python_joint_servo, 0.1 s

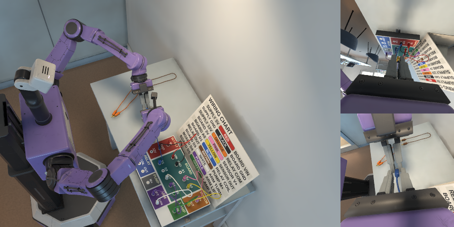R joints 146 36 46 98 9 -66 134, 491 -48 210, 0 71 -71, 100 0 0, 22. L joints 133 33 61 96 -6 -60 -35, 490 -17 193, 0 -70 -71, 100 0 0, 10. Torso joints 553. Base. Camera 256 -811 1454, 22 49 -84, 95 -32 6
right.servo_j([2.546, 0.631, 0.805, 1.709, 0.156, -1.149, 2.347])
right.gripper.move(0.022)
left.servo_j([2.328, 0.570, 1.065, 1.681, -0.101, -1.049, -0.602])
left.gripper.move(0.010)
torso.move(0.553)
base.move(0.000, 0.000, 0.000)

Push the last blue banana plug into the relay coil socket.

right.servo_j([2.544, 0.636, 0.804, 1.720, 0.150, -1.130, 2.336])
right.gripper.move(0.000)
left.servo_j([2.328, 0.570, 1.065, 1.682, -0.102, -1.048, -0.603])
left.gripper.move(0.000)
